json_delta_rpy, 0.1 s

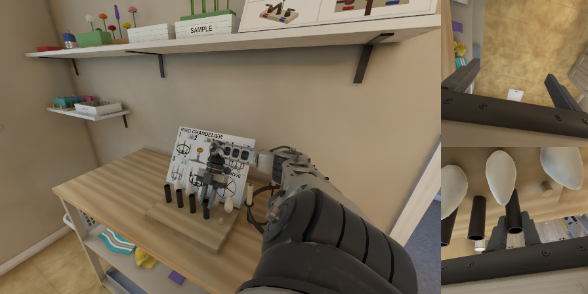R 371 -510 928, 0 50 -87, -100 0 0, 24. L 398 67 1327, 0 0 -100, 0 100 0, 110. Base. Head -62 24. Camera 83 -82 1385, 43 -81 -41, -88 -47 0

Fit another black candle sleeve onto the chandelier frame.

{"right": {"position": {"x": 0.0, "y": 0.0, "z": 3.2}, "grip": 0.19}}
